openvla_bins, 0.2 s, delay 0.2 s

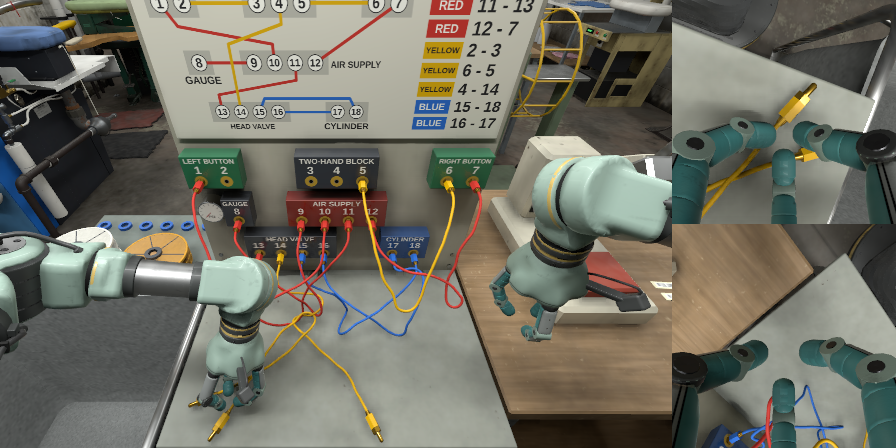R 291 141 505, 13 72 68, -93 32 -16, 28, tips 0 -22 147, 19 11 147, -19 11 147. L -186 302 573, -22 90 38, -59 18 -79, 14, tips 0 16 144, 13 -8 143, -12 -7 143. Base. Head 0 40. Camera 1534, 0 -76 -65

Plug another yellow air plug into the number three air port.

128 128 128 128 128 128 50 128 128 128 128 128 128 128 128 128 128 128 128 128 128 128 48 128 128 128 128 128 128 128 128 128 128 128 128 128 128
